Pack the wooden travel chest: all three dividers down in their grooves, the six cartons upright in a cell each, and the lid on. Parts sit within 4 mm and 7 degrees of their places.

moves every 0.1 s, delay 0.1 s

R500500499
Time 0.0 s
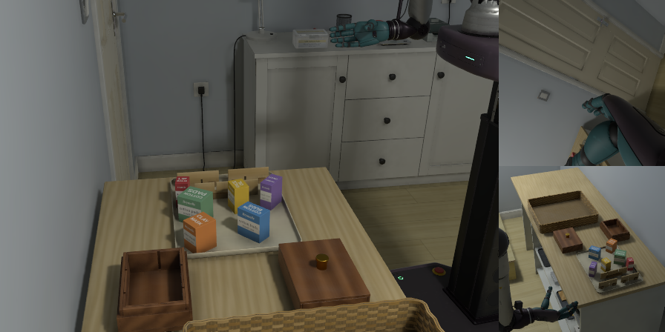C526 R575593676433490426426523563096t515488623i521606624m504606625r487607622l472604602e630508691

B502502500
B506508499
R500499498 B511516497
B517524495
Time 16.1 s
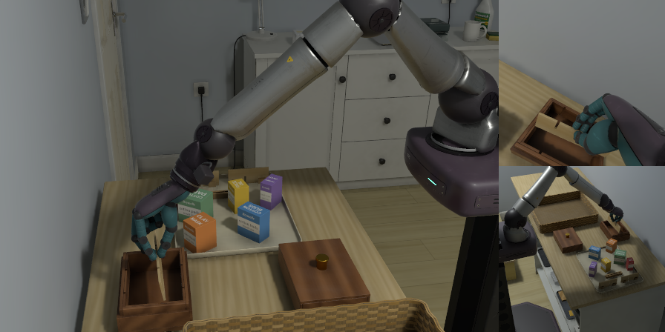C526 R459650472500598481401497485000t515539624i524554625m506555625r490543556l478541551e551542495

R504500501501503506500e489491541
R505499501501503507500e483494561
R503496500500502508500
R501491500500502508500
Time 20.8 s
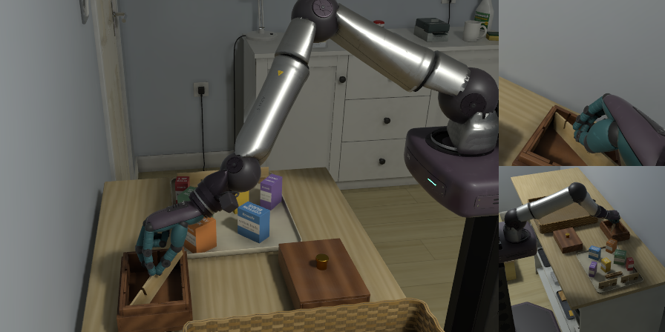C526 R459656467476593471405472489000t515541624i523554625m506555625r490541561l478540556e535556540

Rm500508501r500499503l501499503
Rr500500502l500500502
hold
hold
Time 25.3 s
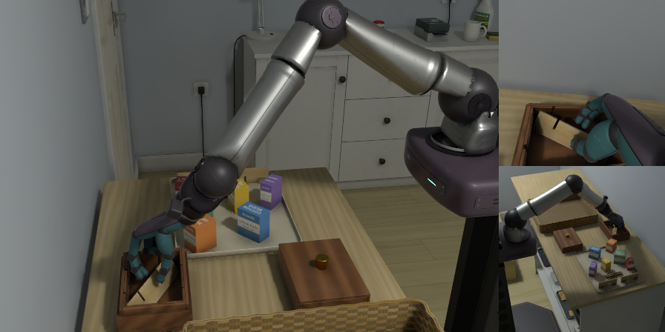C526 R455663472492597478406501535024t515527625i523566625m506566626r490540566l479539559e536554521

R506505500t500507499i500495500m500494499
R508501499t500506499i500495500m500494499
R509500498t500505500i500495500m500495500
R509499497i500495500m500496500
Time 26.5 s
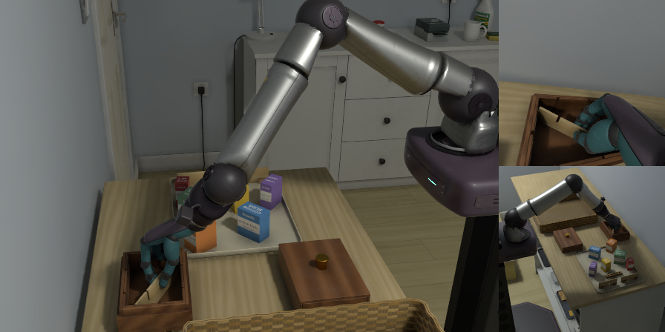C526 R459666471492597478406501535000t515540624i524555625m506554626r490540564l479539557e536554520

Rr500500497
R501499500r500500497l500500498
Rr500500497l500500498
hold
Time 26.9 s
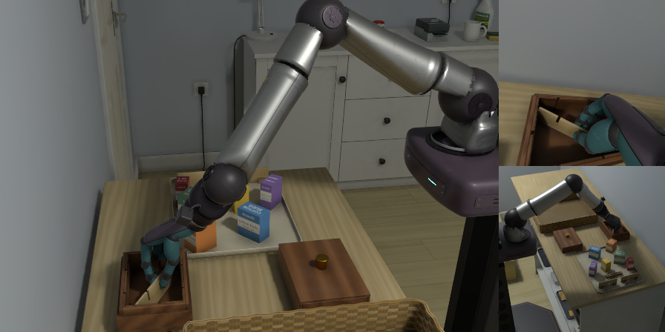C526 R459666471492597478406501535000t515539624i524554626m506554626r490540561l479540555e536554520

Rt501513496r500501497l500501498
hold
hold
R499495502t501512496r499501498l500501499
R497489503t501511496i499495498
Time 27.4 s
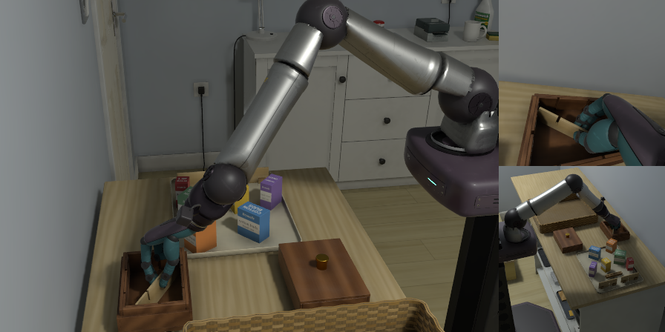C526 R459665471492597478406501535000t515540625i524554626m506554626r491541558l479541552e536554520

R497478503l500501499
R497468503t501510496m500494497r500502499
R499463502500497501500
R500464502500494501500i499496498
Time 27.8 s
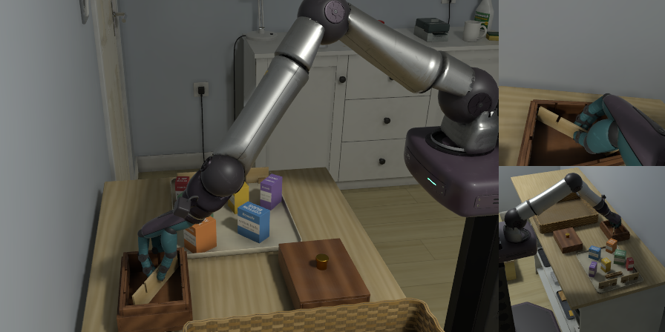C526 R458660471492597477406501535000t515539625i524554625m506554626r490542556l478542551e537551521

R501473502501487501500t501510497
R502484502502481502500i499496499e504493519
R502493503503476503500e501498520
R503497502503474504500e500500520
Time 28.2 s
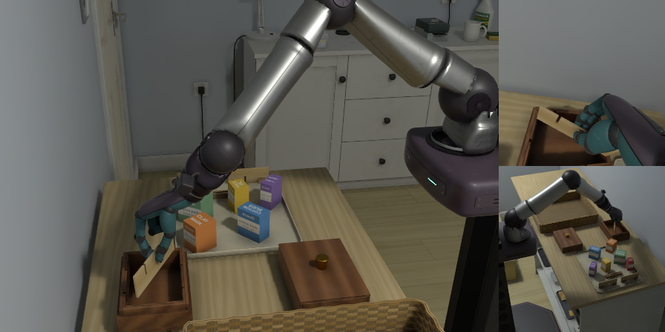C526 R458651472494597478403499523000t515539624i524554625m507553626r490543556l478542551e540546526

R503499502503475504500
R503499502502477504500
R503500502501482503500
R502500502501488502500
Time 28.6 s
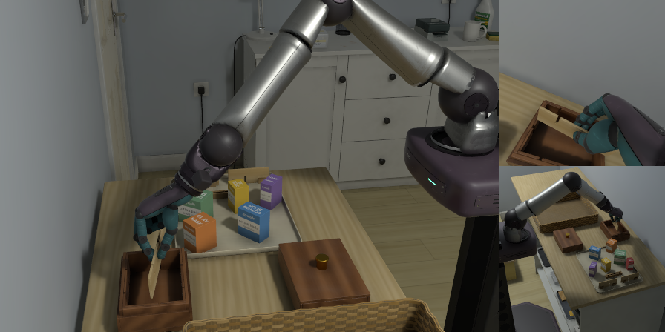C526 R458650472496598480400495495000t515539625i524554626m507553626r490543556l478542551e540546532

R502499502500493501500
R501499500
hold
hold
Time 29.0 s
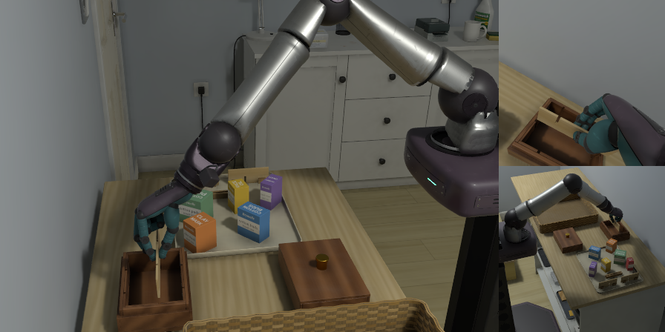C526 R459651473496598480401493485000t515539625i524554626m507553626r490543556l478542551e540546535

R501499501
hold
R501500501
R501502500500500501500
R501504500501499501500
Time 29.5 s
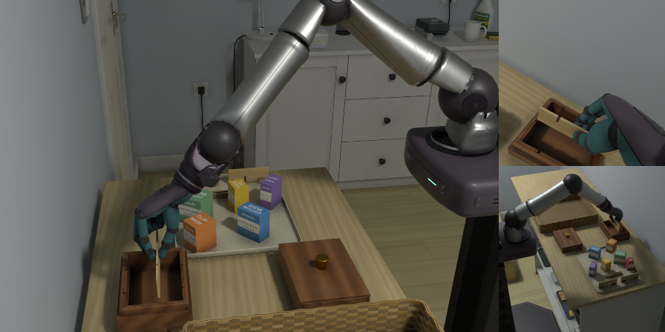C526 R459651473496598480402493484000t515539625i524554626m507553626r490543556l478542551e540547535

R501505499
R501505500501499501500
R501506500
R502505500
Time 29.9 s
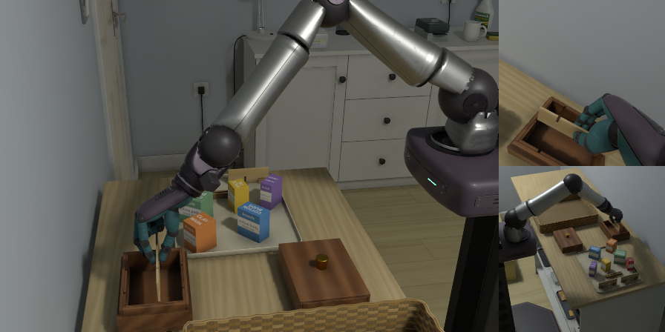C526 R459652472496598481402492483000t515539625i524554626m507553626r490543556l478542551e539547533

R502504499
R501504499498500500500
R501504501496500500500
R501505502495500499500
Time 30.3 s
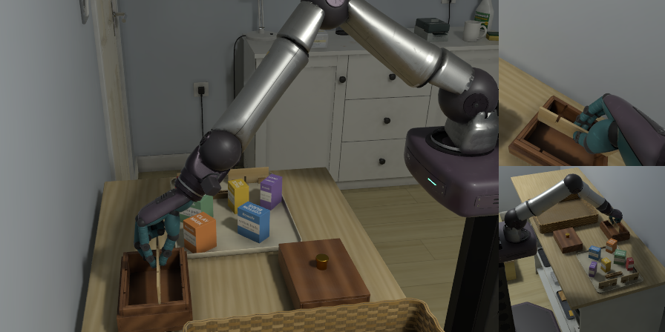C526 R459654472495598480402492483000t515539625i524554626m507553626r490543556l478542551e539548533

R501506503495500499500
R501506502
R501504502498500500500
hold
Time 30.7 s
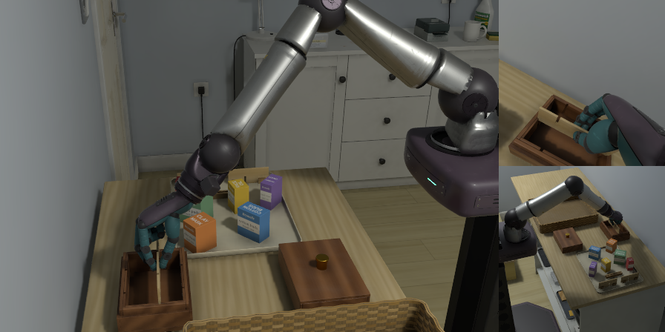C526 R459656472496597476402492483000t515539625i524554626m507553625r490543556l478542551e538550534

hold
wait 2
R501500501
R501502501
R500504501500500499500
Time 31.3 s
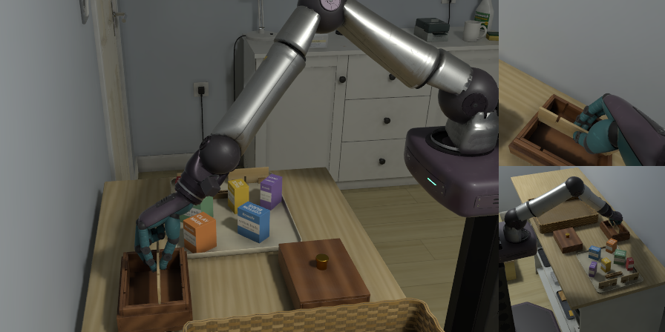C526 R459656472496597475402492483000t515539625i524554626m507553625r490543556l478542551e538550535

R500506501
R501506500
R501507500
R501507501
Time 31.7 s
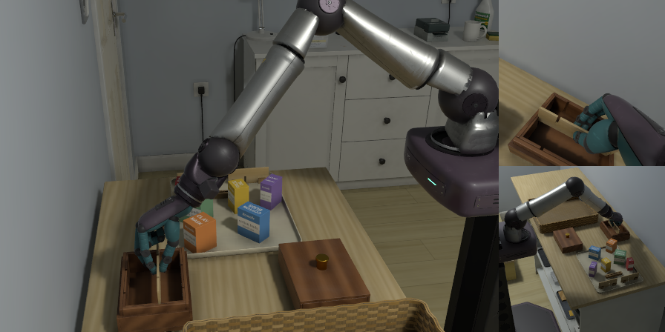C526 R459658472497597475402493483000t515539625i524554626m507553625r490543556l478542551e537551534

R501507501
R501507501
R501506501
R501506501
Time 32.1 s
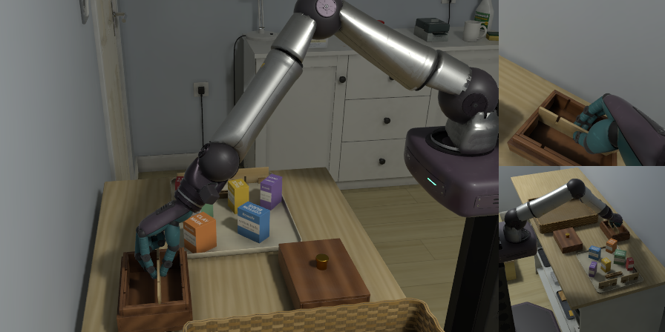C526 R459661472497597475402493483000t515539625i524554626m507553625r490543556l478542551e536553535

R501507501
R501507500
R501507500
R501506500t501507498i499497499m499497499
